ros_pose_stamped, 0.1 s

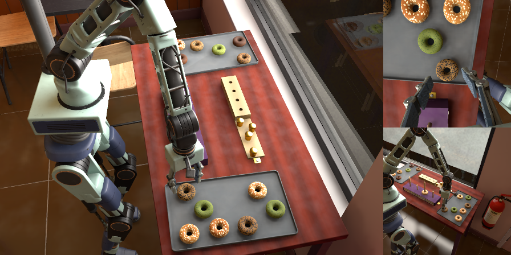R 353 -248 67, 0 0 -100, -90 -44 0, 70. Base. Camera 359 -908 1113, 2 64 -76, 100 -4 -1
pose: {position: {x: 0.3529, y: -0.2484, z: 0.0672}, orientation: {x: 0.848, y: -0.531, z: 0.000, w: 0.000}}
gripper: {position: 0.0696}
base: {forward: 0.0000, left: 0.0000, turn_left: 0.000}

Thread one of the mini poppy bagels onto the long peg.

pose: {position: {x: 0.3538, y: -0.2511, z: 0.0523}, orientation: {x: 0.848, y: -0.531, z: 0.000, w: 0.000}}
base: {forward: 0.0000, left: -0.0002, turn_left: 0.000}
